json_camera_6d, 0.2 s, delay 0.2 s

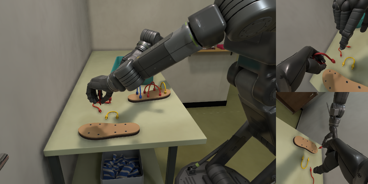R -46 -44 766, -45 84 32, -25 23 -94, 58, tips 15 -3 124, 15 96 125, 6 43 74, -10 40 66, -21 40 59. L -139 27 687, -27 73 63, 71 59 -38, 3, tips 15 -38 124, 21 -56 125, 4 -56 126, -12 -50 122, -27 -52 109. Base. Camera 454, 1 -91 -42
{"right": {"position": [-0.046, -0.044, 0.766], "rotation": [0.859, 0.500, -0.109, -0.251, 0.228, -0.941], "gripper": 0.058, "thumb": [0.015, -0.003, 0.124], "index": [0.015, 0.096, 0.125], "middle": [0.006, 0.043, 0.074], "ring": [-0.010, 0.040, 0.066], "little": [-0.021, 0.040, 0.059]}, "left": {"position": [-0.139, 0.027, 0.687], "rotation": [0.648, -0.350, 0.677, 0.714, 0.588, -0.380], "gripper": 0.003, "thumb": [0.015, -0.038, 0.124], "index": [0.021, -0.056, 0.125], "middle": [0.004, -0.056, 0.126], "ring": [-0.012, -0.050, 0.122], "little": [-0.027, -0.052, 0.109]}, "base": [0.000, 0.000, 0.000]}

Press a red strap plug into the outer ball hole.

{"right": {"position": [-0.020, 0.014, 0.730], "rotation": [0.773, 0.605, 0.190, -0.018, 0.321, -0.947], "gripper": 0.058, "thumb": [0.015, -0.003, 0.125], "index": [0.015, 0.096, 0.125], "middle": [0.007, 0.044, 0.074], "ring": [-0.010, 0.041, 0.065], "little": [-0.021, 0.040, 0.058]}, "left": {"position": [-0.145, 0.080, 0.650], "rotation": [0.692, -0.301, 0.656, 0.713, 0.428, -0.555], "gripper": 0.000, "thumb": [0.016, -0.052, 0.119], "index": [0.020, -0.049, 0.122], "middle": [0.004, -0.049, 0.122], "ring": [-0.012, -0.051, 0.122], "little": [-0.028, -0.053, 0.109]}, "base": [0.000, 0.000, 0.000]}
